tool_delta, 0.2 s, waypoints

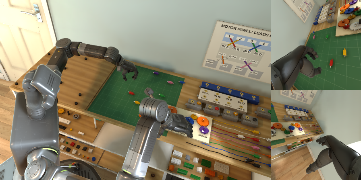R 175 733 479, 0 100 0, 96 0 27, 96, tips 15 -12 123, 21 106 124, 4 106 125, -13 107 122, -28 104 102. L 2 945 1014, 1 100 0, -95 1 -31, 36, tips 15 -21 124, 24 -73 125, 6 -72 125, -10 -41 66, -21 -39 60. Base. Camera 1058, 3 72 69, 100 -4 0

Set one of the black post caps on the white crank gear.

R500500500 L443526500499500485499t500499500m500500500l500500500 B500500500
